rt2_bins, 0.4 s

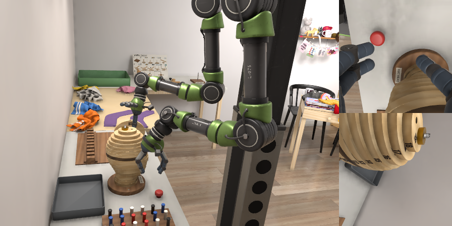R 402 -185 260, 38 81 -45, 19 40 89, 126, tips 0 -100 129, 12 102 129, -12 102 129. L 305 24 142, -1 -2 -100, 100 9 -1, 52, tips 0 35 146, 12 -34 146, -12 -34 146. Base. Camera 414 1035 740, -15 -93 -33, -99 14 7

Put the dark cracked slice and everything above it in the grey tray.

0 140 152 122 122 131 118 0 128 128 128 128 128 128 128 128 128 195 128 144 115 127 81 150 128 128 128 128 128 128 128 128 128 128 128 128
